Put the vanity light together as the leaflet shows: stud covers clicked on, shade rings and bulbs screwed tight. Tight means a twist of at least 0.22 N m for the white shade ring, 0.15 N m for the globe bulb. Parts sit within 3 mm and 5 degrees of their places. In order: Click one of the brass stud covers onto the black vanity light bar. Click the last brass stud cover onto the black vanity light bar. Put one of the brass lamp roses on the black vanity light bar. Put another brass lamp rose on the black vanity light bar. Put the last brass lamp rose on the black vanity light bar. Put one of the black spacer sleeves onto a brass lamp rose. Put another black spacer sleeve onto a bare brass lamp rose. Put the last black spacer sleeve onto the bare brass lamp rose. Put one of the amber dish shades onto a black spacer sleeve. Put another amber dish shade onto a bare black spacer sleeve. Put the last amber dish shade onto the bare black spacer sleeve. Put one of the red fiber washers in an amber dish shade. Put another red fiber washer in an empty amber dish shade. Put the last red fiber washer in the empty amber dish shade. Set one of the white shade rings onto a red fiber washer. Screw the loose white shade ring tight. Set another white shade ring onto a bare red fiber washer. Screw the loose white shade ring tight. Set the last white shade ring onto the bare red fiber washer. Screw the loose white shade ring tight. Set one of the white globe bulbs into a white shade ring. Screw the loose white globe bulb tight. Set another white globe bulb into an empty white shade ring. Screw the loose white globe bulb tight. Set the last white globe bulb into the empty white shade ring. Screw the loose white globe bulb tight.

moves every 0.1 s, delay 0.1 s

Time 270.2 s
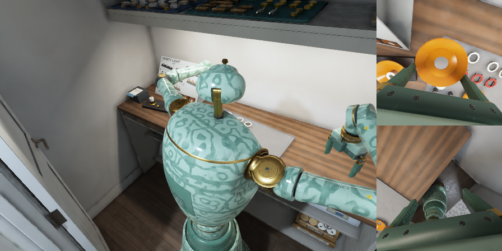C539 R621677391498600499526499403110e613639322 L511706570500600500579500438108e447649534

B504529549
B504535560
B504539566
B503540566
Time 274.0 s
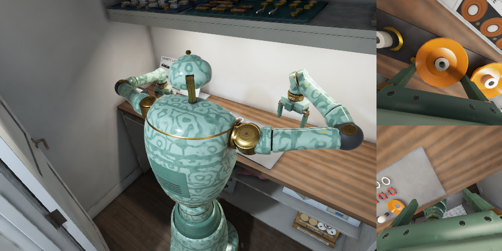C539 R599677456499600498556499417110e615639388 L437719588500600500595500468108e389652534

L500504500
hold
hold
hold
L500500499500500500510
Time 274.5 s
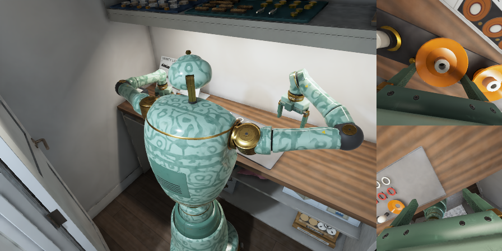C539 R599677456499600498556499417110e615639388 L437721588500600500595500469108e390653534

hold
L499500498
L498499496
L498495496
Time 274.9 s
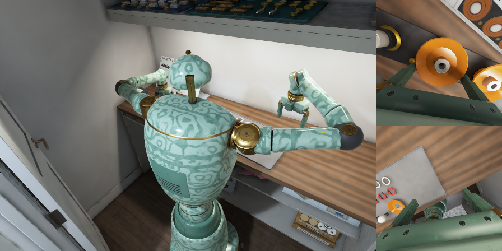C539 R599677456499600498556499417110e615639388 L437721588500600500595500469110e389653534

L499490498
L503485497500501500500
L509480493
L519480487500502500500
